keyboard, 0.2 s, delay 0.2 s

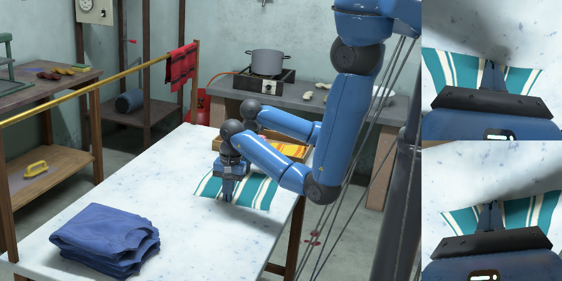R 160 745 1506, 0 100 0, 93 0 -37, 5. L 88 746 1302, 0 100 0, -95 0 31, 3. Base. Camera 759, 2 39 92, 100 -5 0

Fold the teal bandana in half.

R> z2 L> z4
